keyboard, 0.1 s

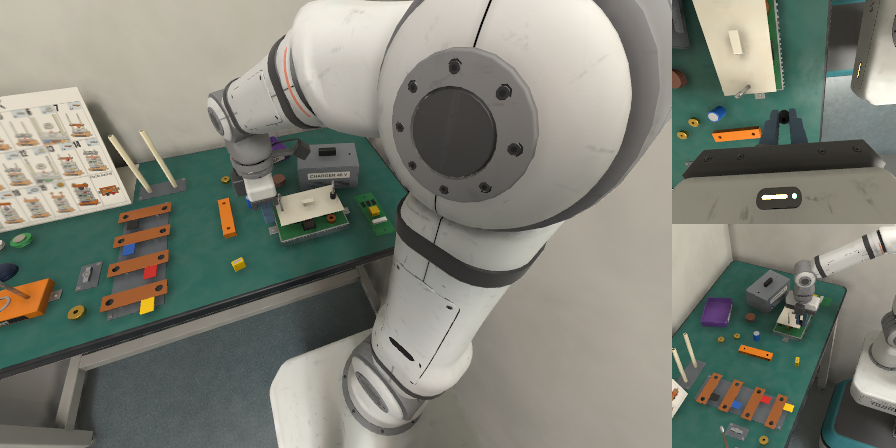R -143 424 384, 0 100 1, 34 1 -94, 14. Camera 555, 0 77 64, 100 0 0

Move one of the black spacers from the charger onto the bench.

> a2 f20 s9 x14
